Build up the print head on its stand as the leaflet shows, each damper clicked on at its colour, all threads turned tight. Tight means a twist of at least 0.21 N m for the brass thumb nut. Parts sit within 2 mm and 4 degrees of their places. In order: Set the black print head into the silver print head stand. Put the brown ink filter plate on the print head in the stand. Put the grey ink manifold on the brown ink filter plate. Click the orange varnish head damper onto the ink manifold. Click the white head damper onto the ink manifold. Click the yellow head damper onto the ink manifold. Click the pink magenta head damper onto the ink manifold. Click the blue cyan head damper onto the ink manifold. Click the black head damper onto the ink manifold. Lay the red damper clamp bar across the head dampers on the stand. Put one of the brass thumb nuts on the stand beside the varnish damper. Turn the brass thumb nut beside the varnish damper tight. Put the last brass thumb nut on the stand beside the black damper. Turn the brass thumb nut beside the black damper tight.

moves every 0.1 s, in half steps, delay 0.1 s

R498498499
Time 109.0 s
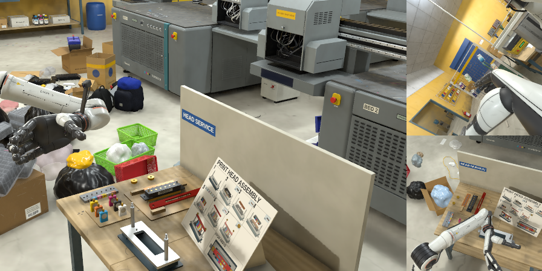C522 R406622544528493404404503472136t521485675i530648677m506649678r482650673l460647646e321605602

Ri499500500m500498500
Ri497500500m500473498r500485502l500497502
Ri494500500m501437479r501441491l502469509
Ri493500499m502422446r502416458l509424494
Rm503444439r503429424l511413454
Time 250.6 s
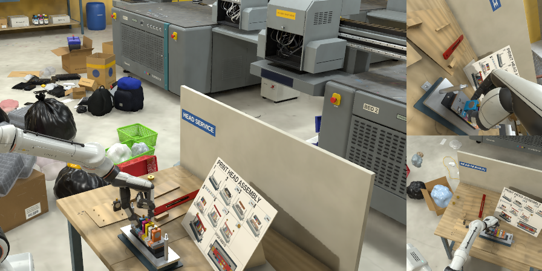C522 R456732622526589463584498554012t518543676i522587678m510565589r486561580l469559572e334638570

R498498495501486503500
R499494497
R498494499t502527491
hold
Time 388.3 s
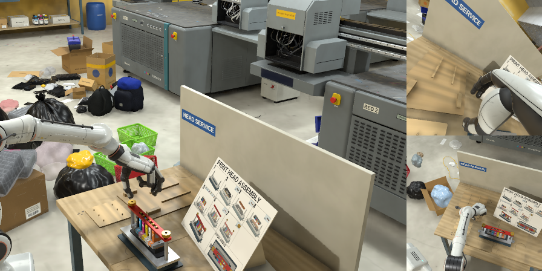C522 R448728667511599499594490532069t521522676i534612678m509612678r486557593l470556584e346639581

R426434486514474494500
R421430487507472499500
R427432488503472504500
R435438490499476506500
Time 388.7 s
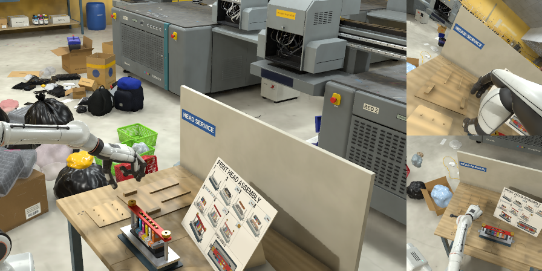C522 R432714665516598511585481549070t521521676i534612678m509612678r486557593l470556584e329639563

R449450493499484506500
R465466497499492506500
R485482499
hold
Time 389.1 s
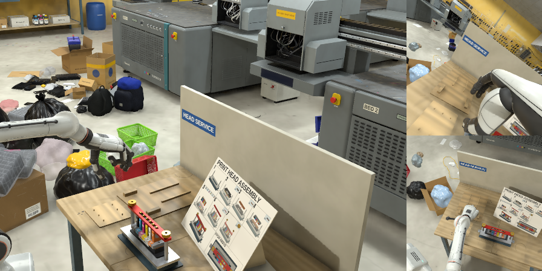C522 R422704664512598513580483558070t521521676i534612678m509612678r486557593l470556584e323641555

R500500500498500504500
hold
hold
hold
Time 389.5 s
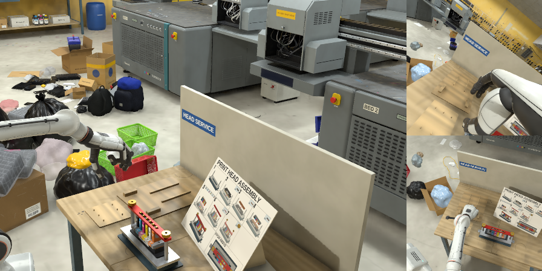C522 R422704664511599512580485558070t521521676i534612678m509612678r486557593l470556584e323641556

hold
hold
hold
hold
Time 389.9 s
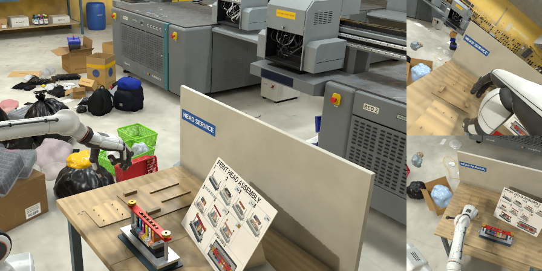C522 R422704664511599512580485558070t521521676i534612678m509612678r486557593l470556584e323641556

hold
hold
hold
hold
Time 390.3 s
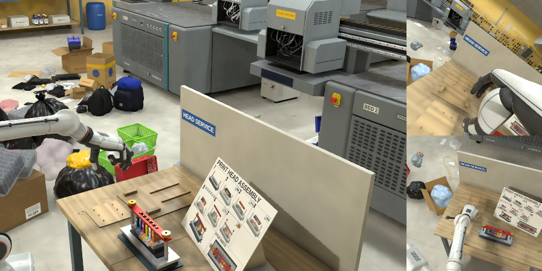C522 R422704664511599512580485558070t521521676i534612678m509612678r486557593l470556584e323641556

done
